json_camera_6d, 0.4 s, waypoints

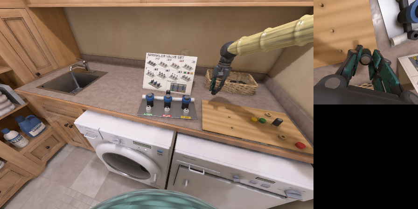R 381 -104 743, 1 77 64, -69 -46 56, 27. Base. Camera 558, 0 -76 -65
{"arm": {"position": [0.381, -0.104, 0.743], "rotation": [-0.728, 0.443, -0.524, -0.686, -0.463, 0.562], "gripper": 0.027}, "base": [0.000, 0.000, 0.000]}

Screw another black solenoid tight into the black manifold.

{"arm": {"position": [0.285, -0.121, 0.764], "rotation": [-0.171, 0.632, -0.756, -0.985, -0.113, 0.128], "gripper": 0.000}, "base": [0.000, 0.000, 0.000]}
